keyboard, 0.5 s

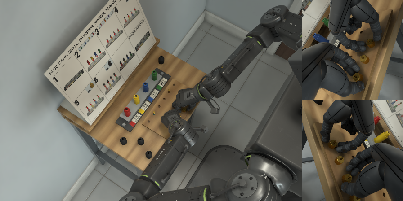R 98 1164 465, 0 100 0, -100 0 -4, 20, tips 12 23 104, 20 56 105, 5 56 105, -8 34 55, -18 33 50. L 60 1164 404, 0 100 0, 34 0 -94, 19, tips 13 -23 105, 20 -54 106, 6 -55 106, -8 -34 55, -18 -33 50. Base. Camera 1189, -2 92 39, 100 2 0

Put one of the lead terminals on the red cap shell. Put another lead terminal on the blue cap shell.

R> x14 thumb 0 -1 0 index 0 -8 0 middle 0 -7 0 L> x19 thumb 0 -2 -1 index 0 6 0 middle 0 4 -1
